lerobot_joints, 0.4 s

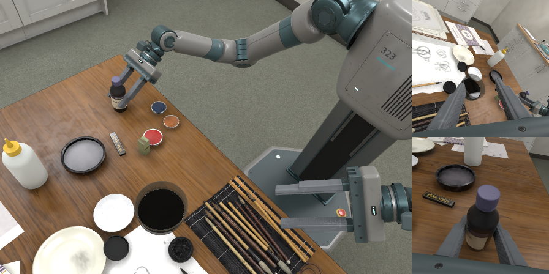R joints -6 34 34 105 55 -65 158, 559 -612 50, 80 3 -59, 4 -100 0, 48. L joints 64 40 -55 138 -131 67 -88, 564 16 322, 58 -68 -46, -25 -68 69, 60. Torso joints 654. Camera 881 29 877, -45 -34 -82, -73 68 12
{"right_j1.pos": -6.4, "right_j2.pos": 34.2, "right_j3.pos": 34.3, "right_j4.pos": 105.2, "right_j5.pos": 54.8, "right_j6.pos": -65.0, "right_j7.pos": 158.2, "right_grip.pos": 38, "left_j1.pos": 64.2, "left_j2.pos": 40.0, "left_j3.pos": -55.1, "left_j4.pos": 137.9, "left_j5.pos": -131.2, "left_j6.pos": 66.9, "left_j7.pos": -88.5, "left_grip.pos": 47, "t1.pos": 653.8}

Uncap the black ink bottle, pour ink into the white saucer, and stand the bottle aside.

{"right_j1.pos": -6.4, "right_j2.pos": 34.3, "right_j3.pos": 34.4, "right_j4.pos": 105.1, "right_j5.pos": 54.9, "right_j6.pos": -65.1, "right_j7.pos": 158.1, "right_grip.pos": 30, "left_j1.pos": 64.2, "left_j2.pos": 39.9, "left_j3.pos": -55.1, "left_j4.pos": 137.9, "left_j5.pos": -131.2, "left_j6.pos": 67.0, "left_j7.pos": -88.4, "left_grip.pos": 47, "t1.pos": 653.7}
